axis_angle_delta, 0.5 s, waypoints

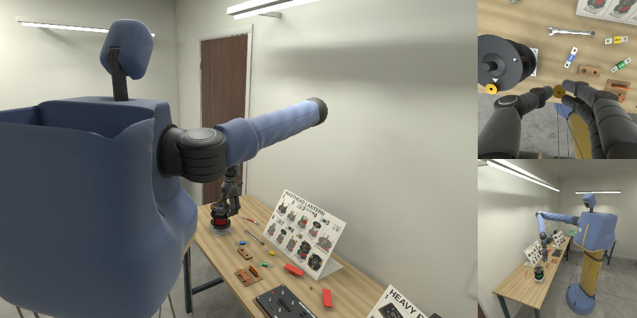R 621 -181 1050, 1 0 -100, -64 -77 0, 14, tips 0 -19 175, 15 17 177, -15 18 177. Base. Camera -627 -501 1780, 92 21 -32, 23 -97 3

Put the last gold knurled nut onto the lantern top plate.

position: 4.0 1.1 1.3; rotation: 0.00 0.03 1.00 48.0; gripper: 0.0; thumb: 0.0 0.6 -0.2; index: 0.0 -0.5 -0.1; middle: 0.0 -0.5 -0.2
base: 0.0 0.0 0.0
